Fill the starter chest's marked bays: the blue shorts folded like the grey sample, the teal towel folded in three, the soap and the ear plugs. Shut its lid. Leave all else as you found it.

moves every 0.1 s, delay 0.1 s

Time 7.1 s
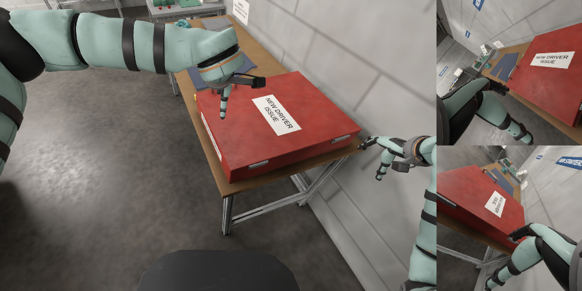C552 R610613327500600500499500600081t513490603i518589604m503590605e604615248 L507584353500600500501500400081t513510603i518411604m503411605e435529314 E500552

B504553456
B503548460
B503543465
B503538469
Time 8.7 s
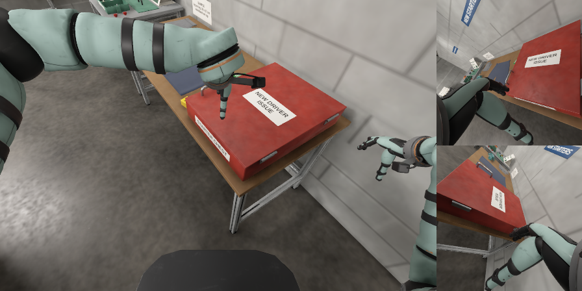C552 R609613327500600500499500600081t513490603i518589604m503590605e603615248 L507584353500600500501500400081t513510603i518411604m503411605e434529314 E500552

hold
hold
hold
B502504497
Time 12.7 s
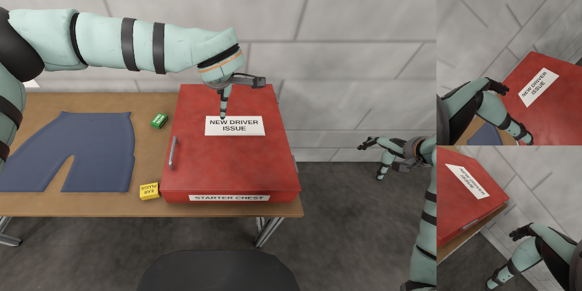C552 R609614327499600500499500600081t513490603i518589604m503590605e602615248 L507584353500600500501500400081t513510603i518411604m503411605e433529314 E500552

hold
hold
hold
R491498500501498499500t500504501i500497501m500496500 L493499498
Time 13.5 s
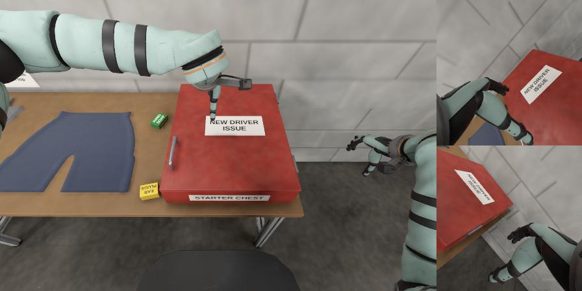C552 R597613329503600503489497599064t513501605i518577606m503578605e599617249 L497584351500600500501500400081t513510603i518411604m503411605e424529311 E500552

R455499506504489496500t500509500i500495500m500497500e482507508 L464502494
R454499506503488497500t500502500i500499500m500499500e482506508 L464502493
R455500506503488497500t500503500i500499500m500499500e483505509 L465503492
R455500506504489497500t501517498i500490499m500493499e483504509 L465503493
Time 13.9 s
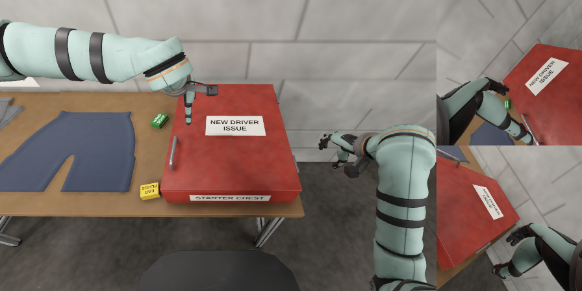C552 R578614332508599509472493596052t513508605i518572606m503573605e591620253 L482586349500600500501500400081t513510603i518411604m503411605e411530305 E500552

R455500506504489497500t500501500i500499500m500498500e483504510 L465505493
R456499506504488497500t500497500i500501500m500499500e484503510 L465505492
R455500507504488497500i500503500 L465504492
R455500507504489497500 L466504492
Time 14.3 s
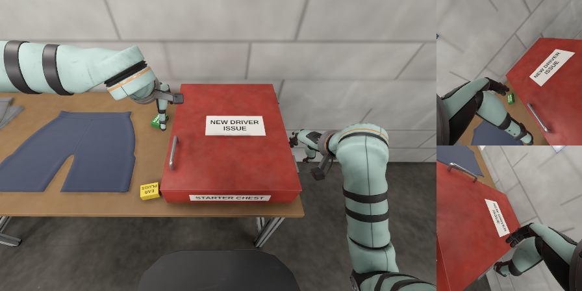C552 R558614336511598517455490589047t513511605i518570605m503570605e584621257 L467589346500600500500500400081t513510603i518411604m503411605e397531296 E500552

R457500506504489497500 L467505491500499500500
R457501506503488497500 L467506490
R457501506503488497500 L468505491
R458500506504489498500e499493518 L468505491
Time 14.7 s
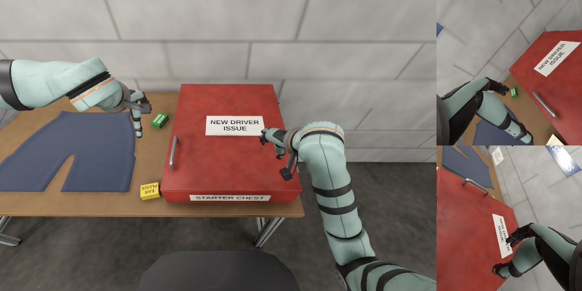C552 R539615339513596524440489579048t513509605i518569605m503570605e578621263 L452592342500600500501500400081t513510603i518411604m503411605e387532285 E500552

R458501506504488498500e501492520 L468507490
R458502506504487497500 L468508490
R459502507504487497500 L468508489
R458503507505486497500e496489522 L468508488
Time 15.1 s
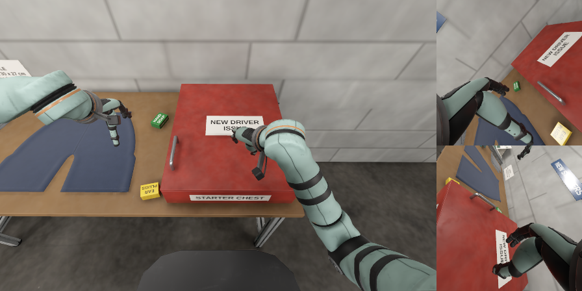C552 R519616342513594532426488566048t513509605i518569605m503570605e575617272 L437596338500600500501500400081t513510603i518411604m503411605e379532272 E500552

R459506506505485496500e501486525 L469508488
R460509506505485496500e495487522 L470509488
R460510507505485497500e490488520 L470510487
R460511507504485497500e493483525 L469510487
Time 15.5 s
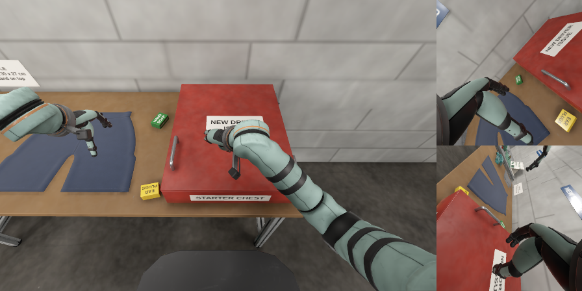C552 R501620346511590542412489546048t513509605i518569605m503570605e573612282 L423601333500600500501500400081t513510603i518411604m503411605e375531259 E500552

R460513506504485496500e492481527 L469511487
R461515507505485496500e490478528 L470512486
R461516508505485497500e485479524 L470511486
R461516508504485497500 L470512486
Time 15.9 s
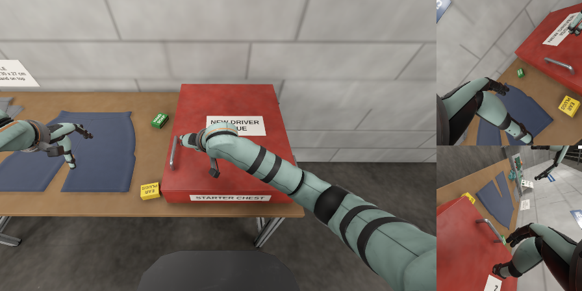C552 R482627349507586550403494525048t513509605i518569605m503570605e567603293 L409606327500600500501500400081t513510603i518411604m503411605e374529248 E500552

R462516507504485497500 L471512485
R467515506504487497500 L474511486
R472512505503489498500 L479509488
R479508504502491499500 L485506491
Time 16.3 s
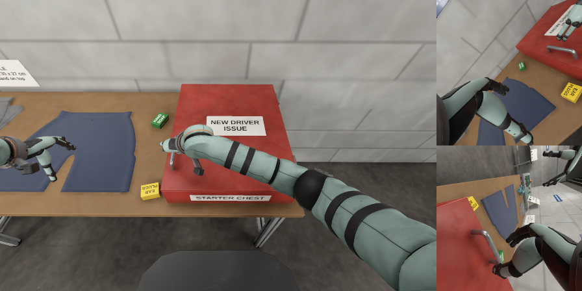C552 R466635353501583556400499505048t513509605i518569605m503570605e556597298 L398612322500600500501500400081t513510603i518411604m503411605e374527242 E500552

R486505503502494499500 L491503494
R494502501 L496501496
hold
hold
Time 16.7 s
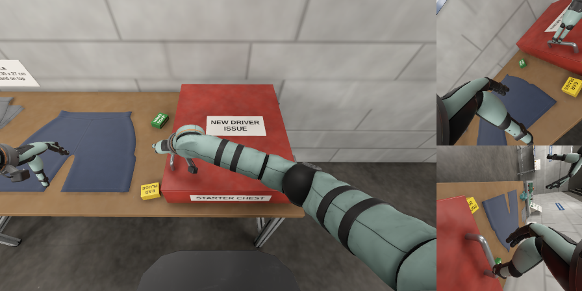C552 R462637353499582557400500499048t513509605i518569605m503570605e552595299 L395613320500600500501500400081t513510603i518411604m503411605e374527240 E500552

hold
hold
hold
R501497498 L502497499
hold
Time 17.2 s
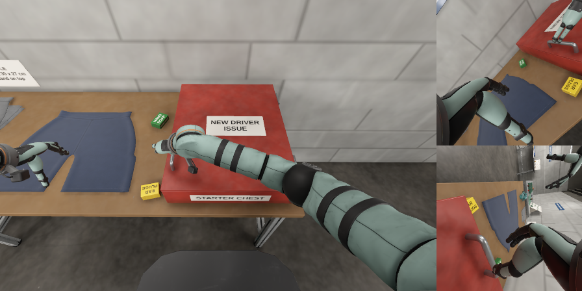C552 R462636353499582557400500499048t513509605i518569605m503570605e552595299 L395613320500600500501500400081t513510603i518411604m503411605e374527240 E500552

hold
hold
R501506504t500501500i500499500m500498500
R501513510t500511499i500493500m500497500
R501514513t500503500i500498500m500498500
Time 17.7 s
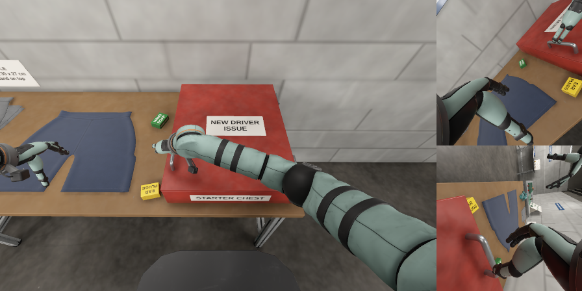C552 R462639355499582557400500499047t513510604i518569605m503569605e550595299 L395613320500600500501500400081t513510603i518411604m503411605e374527240 E500552

R501514513t500507500i500496500m500497500
R500514512t500498500i501500500e487490504
R501513511i500499500e487487505
R502507507e491492503
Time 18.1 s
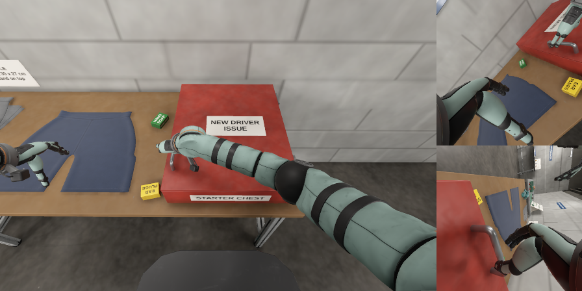C552 R462646361499582557400500499038t513515604i518565605m504566605e545591300 L395613320500600500501500400081t513510603i518411604m503411605e374526240 E500552

hold
hold
hold
hold
hold
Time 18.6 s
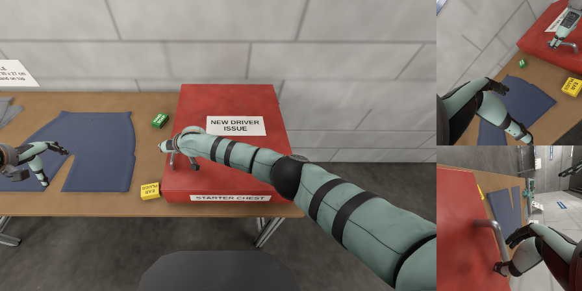C552 R462647362499582557400500499040t513513604i518565605m504566605e545590301 L395613320500600500501500400081t513510603i518411604m503411605e374526240 E500552

Rt500505500i500495500m500495500
hold
Ri500495500m500495500
R501498499t500504500i500495500m500495500
Ri500495500m500495500
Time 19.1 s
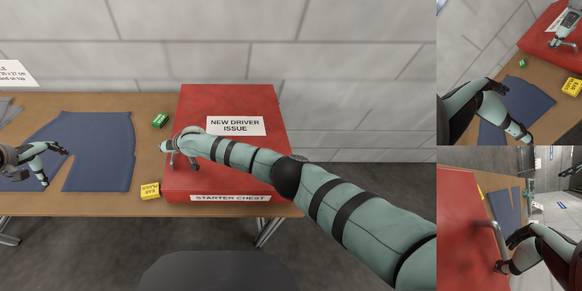C552 R462647362499582557400500499030t513518604i518560605m504560605e545590301 L395613320500600500501500400081t513510603i518411604m503411605e374526240 E500552

Rt500503500i500495500m500495500
Rt500504500i500495500m500495500
Rt500504500i500495500m500495500
Rt500504500i500495500m500495500
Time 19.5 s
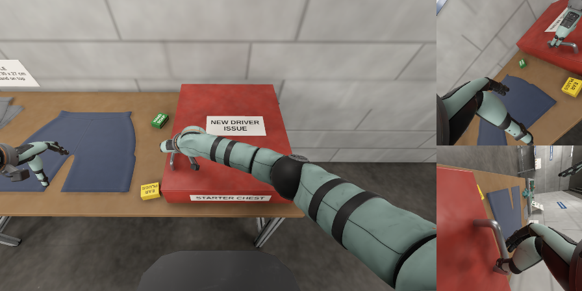C552 R462647362499582557400500499020t513521604i518554605m504554605e545590301 L395613320500600500501500400081t513510603i518411604m503411605e374526240 E500552

Rt500504500i500495500m500495500
Rt500504500i500499500m500495500
Rt500504500m500495500
Rt500504500m500497500
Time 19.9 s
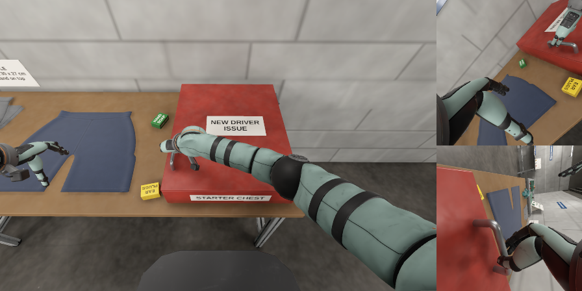C552 R462647362499582557400500499012t513525604i518551606m504549605e545590301 L395613320500600500501500400081t513510603i518411604m503411605e374526240 E500552

Rt500501500i500498499m500499499
Rt501514495i499488496m500494497
Rt503528487i499479491m500489494
Rt505536479i498473486m501485492
hold
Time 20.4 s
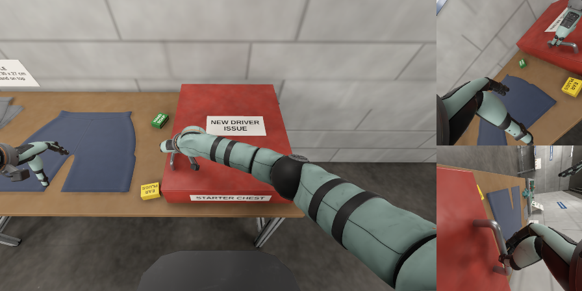C552 R462647362499582557400500499006t512529604i516549605m502547605e545590301 L395613320500600500501500400081t513510603i518411604m503411605e374526240 E500552

Rt506535479i500474486m503485492
Rt505532482i499475487m504487493
Ri498476487
Rt505534479i498473485m504486492
Rt505534480
R502498498m503485492
R502496499
R502492499500500501500e504495505
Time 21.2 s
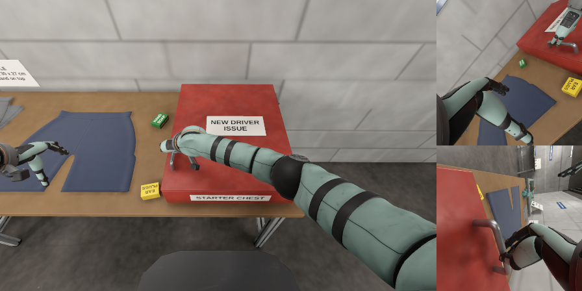C552 R462647362499582557400500499005t513530603i518549605m502547605e545590301 L395613320500600500501500400081t513510603i518411604m503411605e374526240 E500552

R503490498500500502500e507494507
R505491499500500502500t505521487i498478487m501492496e508496505
R506487499500500503500t505518489i498479489m501493497
R505484499500500504500t501489506i500504502m500503503
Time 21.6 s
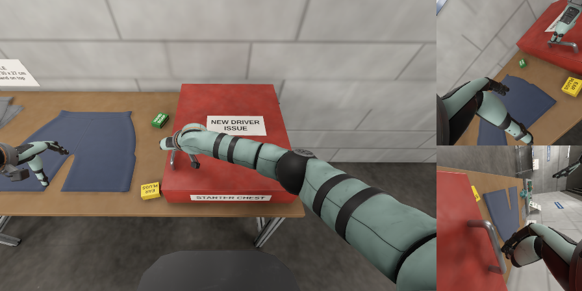C552 R463643362497582557400497499000t512544598i518542603m504540602e550588303 L395613320500600500501500400081t513510603i518411604m503411605e375526240 E500552

R504483499500499504500t500492506i500500502m499502503
R504481499500500504500t500494505
R504480498500500504500t500500501i499494498m500499500
R504484498500500503500t501508497i498489495m500497498
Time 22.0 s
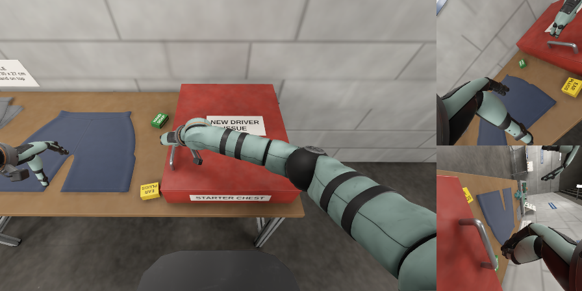C552 R464635362492582557400491499000t513541603i519546606m503541605e555587305 L395613320500600500501500400081t513510603i518411604m503411605e374526240 E500552

Rt501499500i499494498m500500499
Rt500497500i500496499
hold
Rt500494501i500499500m500503501
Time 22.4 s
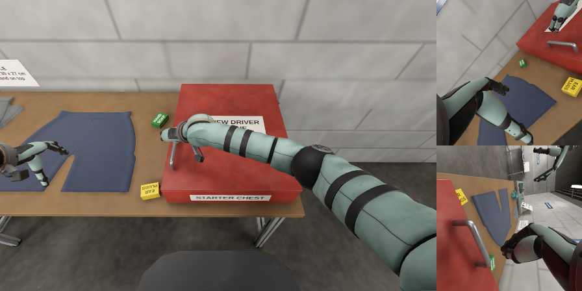C552 R464633362490581557401489499000t512541602i519545606m503540604e556587305 L395613320500600500501500400081t513510603i518411604m503411605e374526240 E500552

R500500498500500499500t499483502i501510501m499512502
R500501497500500498500t499473502i500523501m499522502
R500502496500500498500t500473501i500520500m500521500
R499503496500500497500t500483500i499515498m501516499
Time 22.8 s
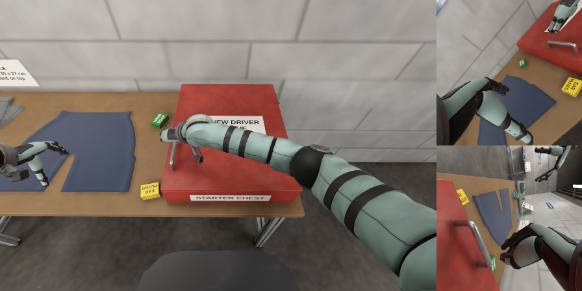C552 R464633362492582557400491499022t512522604i519559607m502555606e555587305 L395613320500600500501500400081t513510603i518411604m503411605e374526240 E500552

R499504497500500497500m501509499
R499504497500500497500i499503499
R499504496501500496500t501500501i499500500
R499504496501500497500
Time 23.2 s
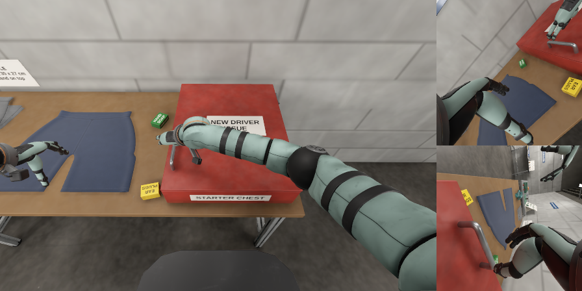C552 R463636361496582557400496499045t512510604i518568605m503567605e552587304 L395613320500600500501500400081t513510603i518411604m503411605e374526240 E500552

R500503496500500498500
R500502497500500498500
R500501498500500498500
hold
